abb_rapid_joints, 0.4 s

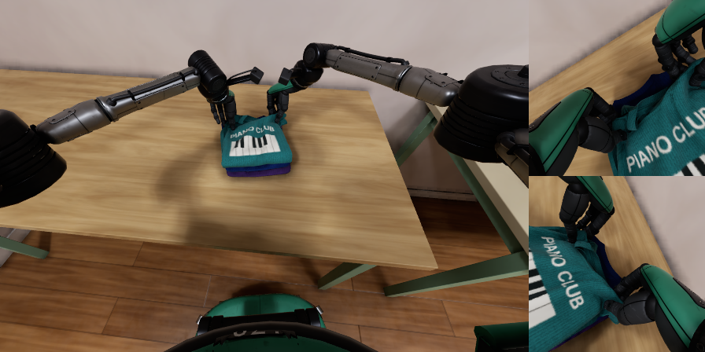R joints 94 23 -96 54 104 -51 -14, 667 -87 65, -13 1 -99, 74 66 -9, 1, tips 24 41 124, 21 60 127, 5 54 123, -13 51 122, -28 52 109. L joints 85 24 -82 74 53 -67 59, 647 56 64, -9 -8 -99, -99 -4 9, 3, tips 14 -34 125, 22 -52 126, 2 -52 127, -13 -49 123, -28 -49 109. Torso joints 225. Base. Camera 142 -5 466, 59 -5 -81, -7 -100 1
T_ROB_R: MoveAbsJ [93.8,23.4,-95.9,54.0,104.1,-51.1,-14.4], vmax, fine, tool0;
T_ROB_R: g_MoveTo 1.3;
T_ROB_R: Set_thumb [24.1,40.7,123.7];
T_ROB_R: Set_index [20.8,59.9,127.2];
T_ROB_R: Set_middle [4.8,54.1,123.4];
T_ROB_R: Set_ring [-12.7,50.5,121.8];
T_ROB_R: Set_little [-28.0,51.8,109.3];
T_ROB_L: MoveAbsJ [85.0,23.7,-82.3,73.7,53.5,-67.0,58.8], vmax, fine, tool0;
T_ROB_L: g_MoveTo 3.4;
T_ROB_L: Set_thumb [14.4,-34.1,124.8];
T_ROB_L: Set_index [22.1,-52.5,126.3];
T_ROB_L: Set_middle [2.5,-52.4,126.6];
T_ROB_L: Set_ring [-13.1,-49.3,122.8];
T_ROB_L: Set_little [-28.0,-49.3,109.0];
Set_torso [224.6];
Set_base [0.0,0.0,0.0];

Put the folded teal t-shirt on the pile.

T_ROB_R: MoveAbsJ [93.3,21.8,-95.6,51.5,104.3,-51.3,-15.3], vmax, fine, tool0;
T_ROB_R: g_MoveTo 0.0;
T_ROB_R: Set_thumb [17.6,50.7,117.2];
T_ROB_R: Set_index [20.3,52.9,122.7];
T_ROB_R: Set_middle [3.8,62.6,123.9];
T_ROB_R: Set_ring [-13.2,64.0,122.8];
T_ROB_R: Set_little [-30.0,66.4,111.3];
T_ROB_L: MoveAbsJ [84.8,22.8,-82.3,71.6,53.6,-66.2,57.8], vmax, fine, tool0;
T_ROB_L: g_MoveTo 0.0;
T_ROB_L: Set_thumb [16.9,-51.5,116.4];
T_ROB_L: Set_index [20.5,-51.0,123.3];
T_ROB_L: Set_middle [4.0,-58.4,124.6];
T_ROB_L: Set_ring [-13.6,-65.3,124.3];
T_ROB_L: Set_little [-30.5,-63.8,111.5];
Set_base [0.0,0.2,0.0];
